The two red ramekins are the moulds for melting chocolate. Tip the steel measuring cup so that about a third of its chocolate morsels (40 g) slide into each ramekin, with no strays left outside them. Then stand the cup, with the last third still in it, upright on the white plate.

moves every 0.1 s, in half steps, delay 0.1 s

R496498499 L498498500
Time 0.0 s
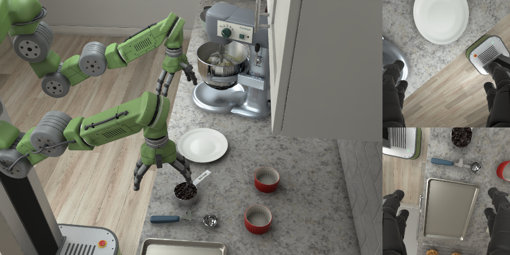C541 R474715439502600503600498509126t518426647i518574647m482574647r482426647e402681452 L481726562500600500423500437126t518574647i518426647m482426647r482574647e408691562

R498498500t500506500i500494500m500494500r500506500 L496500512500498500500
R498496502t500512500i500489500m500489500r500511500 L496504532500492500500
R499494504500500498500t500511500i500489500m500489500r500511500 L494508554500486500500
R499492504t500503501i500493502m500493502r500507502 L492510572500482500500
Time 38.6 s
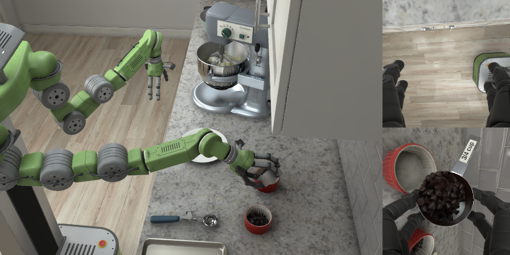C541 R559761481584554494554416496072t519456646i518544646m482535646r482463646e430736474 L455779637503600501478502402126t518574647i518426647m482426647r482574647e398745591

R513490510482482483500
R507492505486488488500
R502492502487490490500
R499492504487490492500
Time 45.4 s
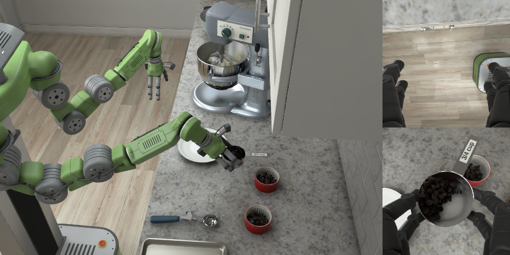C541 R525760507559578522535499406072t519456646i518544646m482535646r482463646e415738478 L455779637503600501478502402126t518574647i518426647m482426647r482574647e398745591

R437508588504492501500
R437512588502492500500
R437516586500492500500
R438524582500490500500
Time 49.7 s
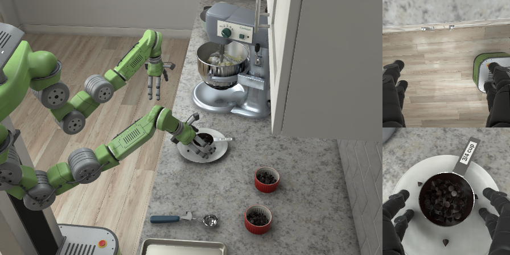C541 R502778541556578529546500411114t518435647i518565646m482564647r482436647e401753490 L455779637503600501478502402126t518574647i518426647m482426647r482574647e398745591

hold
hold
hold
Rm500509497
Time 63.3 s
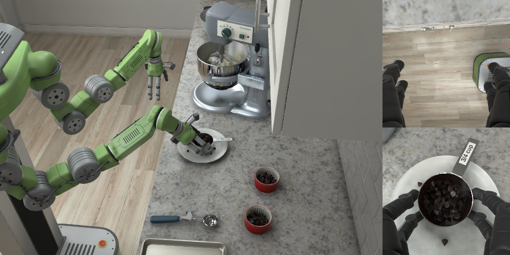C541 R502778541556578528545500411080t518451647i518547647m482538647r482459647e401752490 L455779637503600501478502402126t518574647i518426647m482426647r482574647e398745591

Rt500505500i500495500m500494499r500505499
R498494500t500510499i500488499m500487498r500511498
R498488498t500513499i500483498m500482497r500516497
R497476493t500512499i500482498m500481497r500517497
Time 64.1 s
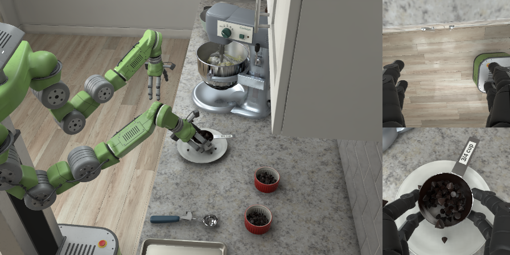C541 R502771537556578528545500411074t518454646i518545646m482537646r482461647e401749488 L455779637503600501478502402126t518574647i518426647m482426647r482574647e398745591

R504462418500508500500
R503476408500508500500e499502464
R504484404500508500500e497508461
R502496403500508500500e499514462 Le502500502
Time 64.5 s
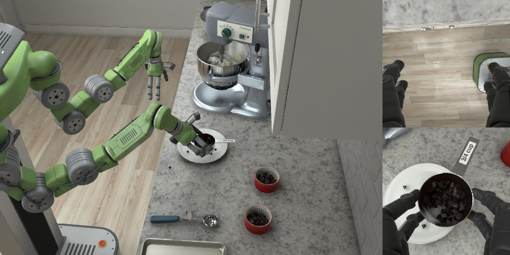C541 R503764521558578525540500408074t518454646i518545646m482537646r482461647e401749480 L455779637503600501478502402126t518574647i518426647m482426647r482574647e398745591

R504506404500508500500
R503520408500508500500
R503534409500508500500
R500542427500508500500
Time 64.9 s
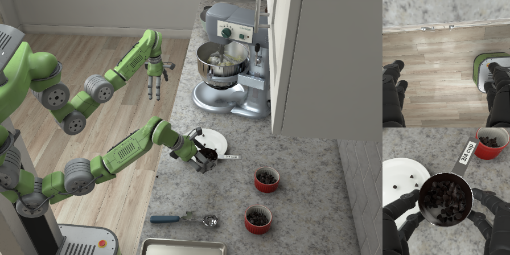C541 R504767502559578522535500406074t518454646i518545646m482537646r482461647e399753473 L455778637503600501478502402126t518574647i518426647m482426647r482574647e398745591

R499546447
R500540470
R498534484498502500500
R497522493
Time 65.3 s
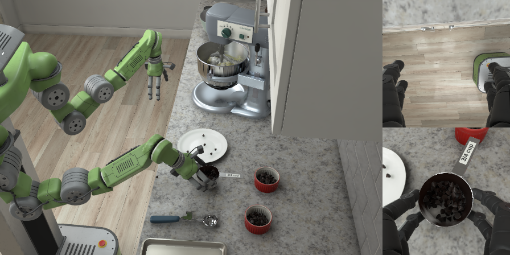C541 R505776492559578521532500405074t518454646i518545646m482537646r482462647e397757469 L455779637503600501478502402126t518574647i518426647m482426647r482574647e398745591

R496514497
R498506498
R498504498
hold
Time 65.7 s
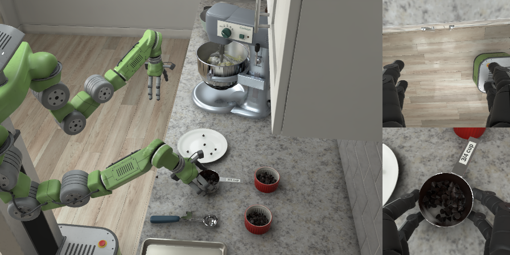C541 R505779491560578520532500405074t518454646i518545646m482537646r482462647e396759469 L455779637503600501478502402126t518574647i518426647m482426647r482574647e398745591

R496502499
hold
hold
hold
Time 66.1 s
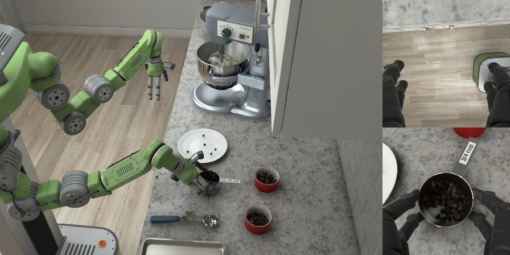C541 R505779492560578520532500405074t518454646i518545646m482537646r482462647e396759469 L455779637503600501478502402126t518574647i518426647m482426647r482574647e398745591

R498500498
hold
hold
hold
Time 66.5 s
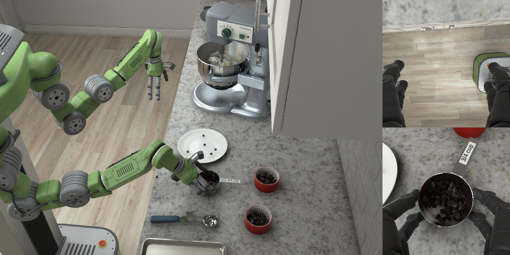C541 R505779492560578520532500405074t518454646i518545646m482537646r482462647e396759469 L455779637503600501478502402126t518574647i518426647m482426647r482574647e398745591

hold
hold
Rt500507500i500490500m500490499r500509499
Rt500501500i500499500m500499500r500501500
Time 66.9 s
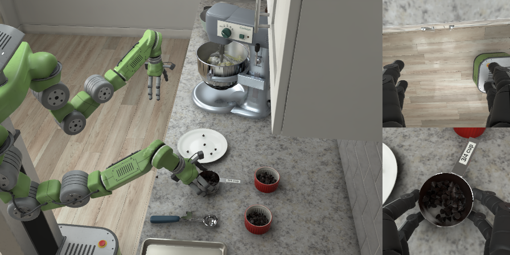C541 R505780491560578520532500405075t518454646i518545646m482537646r482462647e396759469 L455779637503600501478502402126t518574647i518426647m482426647r482574647e398745591

Rt500499500i500501500m500501500r500499500
Rt500498500i500501500m500501500r500499500
Rt500498500i500502500m500502500r500498500
Rt500498500i500502500m500502500r500497500
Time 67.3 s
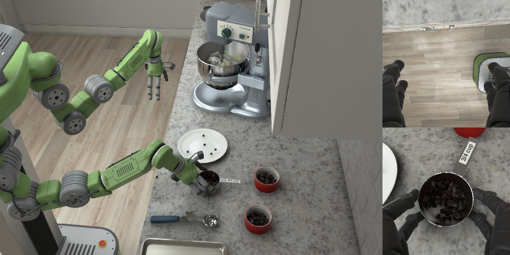C541 R505780491560578520532500405079t519452647i518547647m482539646r482460647e396759469 L455779637503600501478502402126t518574647i518426647m482426647r482574647e398745591

Rt500493500i500507500m500511500r500489500
Rt500491500i500509500m500516500r500486500
Rt500494500i500506500
Rt500499500
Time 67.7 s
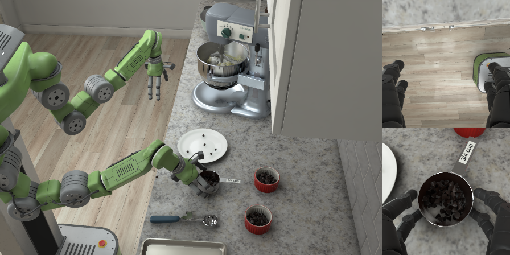C541 R505780491560578520532500405094t519444647i518554647m482551647r482448647e396759469 L455779637503600501478502402126t518574647i518426647m482426647r482574647e398745591

hold
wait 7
R498496498
R498492498
R496484497
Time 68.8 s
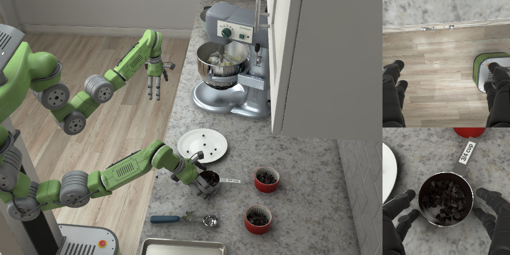C541 R505779491560578520532500405095t519444647i518555647m482555646r482445647e396759469 L455779637503600501478502402126t518574647i518426647m482426647r482574647e398745591

R496474499
R494458497
R490442497
R485438494
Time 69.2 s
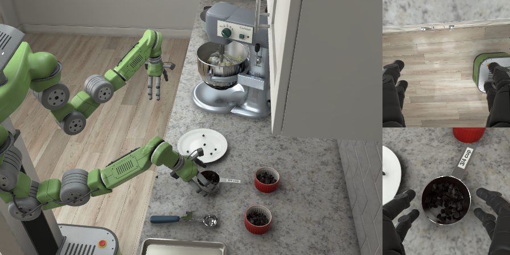C541 R505773491560578520532500405095t519444647i518555647m482555646r482445647e397755469 L455779637503600501478502402126t518574647i518426647m482426647r482574647e398745591

R485448494
R487468494
R492486497
hold
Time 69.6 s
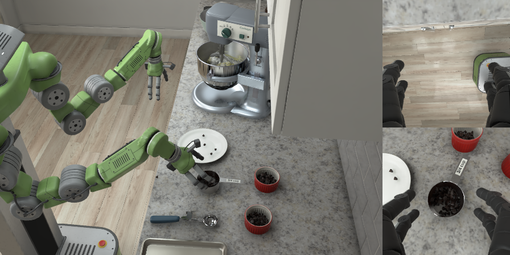C541 R502764491560578519532500405095t519444647i518555647m482555646r482445647e397752469 L455779637503600501478502402126t518574647i518426647m482426647r482574647e398745591

R498498498
hold
Rt500499500i500501500m500501500r500499500
Rt500495501i500505501m500505501r500495501
Rt500489501i500512501m500512501r500488501
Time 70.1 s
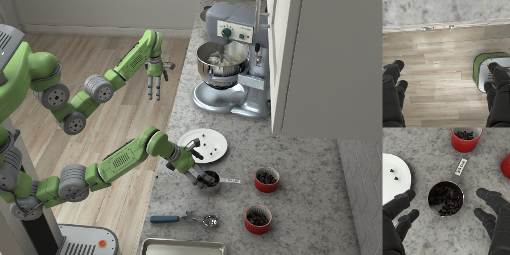C541 R502764490560578520532500405096t519444647i518556647m482556647r482444647e397752469 L455779637503600501478502402126t518574647i518426647m482426647r482574647e398745591

Rt500486500i500515500m500515500r500485500
Rt500488499i500513499m500513499r500487499
Rt500493499i500507499m500507499r500493499
hold
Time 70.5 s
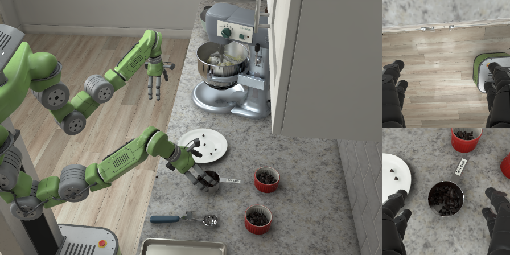C541 R502764490560578520532500405126t519428647i518573647m482573647r482427647e397752469 L455779637503600501478502402126t518574647i518426647m482426647r482574647e398745591

hold
hold
R498492502t500508500i500495500m500494500r500505500
R499486506t500513500i500489500m500489500r500511500
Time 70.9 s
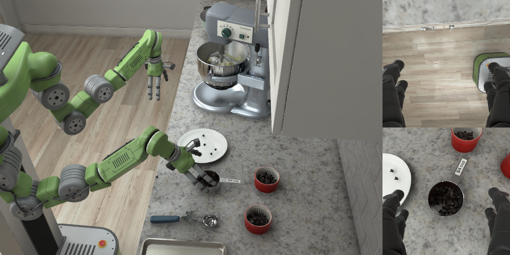C541 R502764490560578520532500405126t519426647i518574647m482574646r482426646e397751469 L455779637503600501478502402126t518574647i518426647m482426647r482574647e398745591

R500484514t500511500i500488500m500488500r500512500
R501486522502498500500t500508500i500489500m500488500r500511500
R500490530502496498500t500506500i500489500m500488500r500511500
R501490535i500489500m500488500r500511500
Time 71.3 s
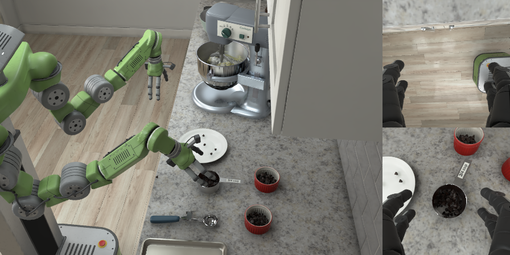C541 R503761494559578521532500405102t519441647i518559647m482558647r482441647e398749471 L455779637503600501478502402126t518574647i518426647m482426647r482574647e398745591

R503494537500498498500t500505500i500489500m500488500r500511500
R503496537500496498500t500506500i500489497m500488495r500512497
R503498537t500508500i500488493m500488491r500512493
R503500535t500509500i500487487m500487485r500513487
